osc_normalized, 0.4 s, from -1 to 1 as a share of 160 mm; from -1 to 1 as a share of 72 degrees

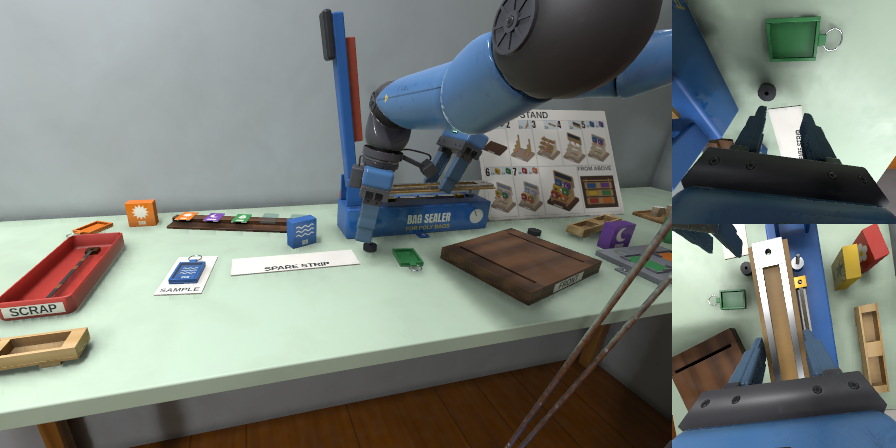R 531 44 118, 0 42 -91, 100 0 0, 53. L 443 240 59, 5 15 -99, -94 34 0, 48. Base. Camera -110 443 299, 90 -24 -37, -25 -97 3

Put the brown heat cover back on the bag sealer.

[0.192, 0.003, -0.021, 0.001, 0.002, -0.007, 0.06, 0.000, 0.000, 0.000, 0.000, 0.000, 0.000, -0.03, 0.000, 0.000, 0.000]
